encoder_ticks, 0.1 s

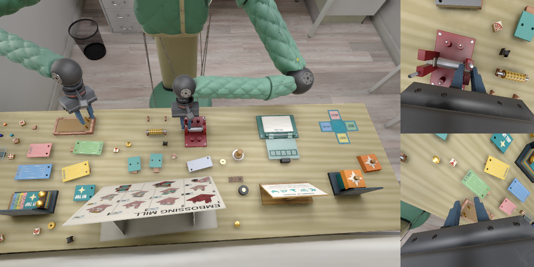R joints 60 73 -70 135 -119 85 14, 587 -342 949, 29 -6 -95, 71 -66 26, 31. L joints 53 37 -75 128 -137 99 82, 586 47 856, 31 0 -95, 0 -100 0, 17. Torso joints 697. Base. Camera 1026 57 1722, -42 5 -91, 5 100 4
2727,2873,1256,3588,689,3012,2206,31,2655,2467,1189,3509,493,3170,2980,17,697,0,0,2048

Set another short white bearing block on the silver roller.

2727,2873,1256,3589,689,3012,2206,31,2655,2467,1189,3509,493,3170,2980,27,697,0,0,2048
